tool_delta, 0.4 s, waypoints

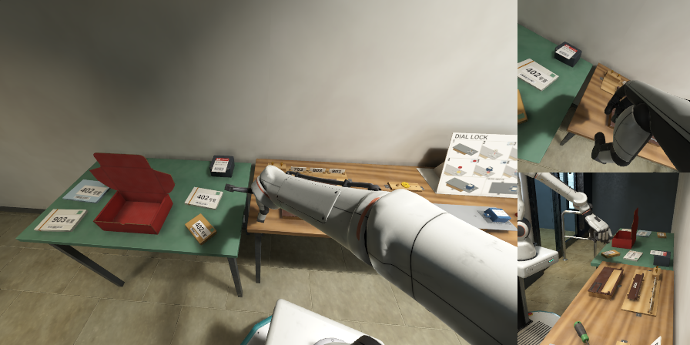R 17 597 424, -10 99 -4, 21 6 98, 29, tips 22 30 159, 24 99 156, 9 62 105, -14 57 94, -31 55 84. Base. Camera 741, 0 69 72, 100 0 0

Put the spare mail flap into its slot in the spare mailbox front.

R420633512501504492493t501507496i500497500m500500500r500500500l500500500 B500500500
